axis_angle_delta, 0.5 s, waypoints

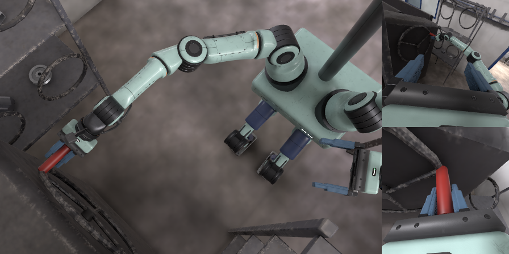R 676 -412 911, 87 -22 -44, 0 -90 44, 30. L 235 135 1088, 49 -86 -12, -85 -51 16, 94. Camera 566 13 1880, -22 -20 -95, -68 73 1

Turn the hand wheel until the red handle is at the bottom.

right position: 0.1 -5.2 -14.1; rotation: -0.97 0.22 -0.07 5.9; gripper: 0.0
left position: 0.1 0.0 0.0; rotation: 0.36 0.92 -0.17 0.1
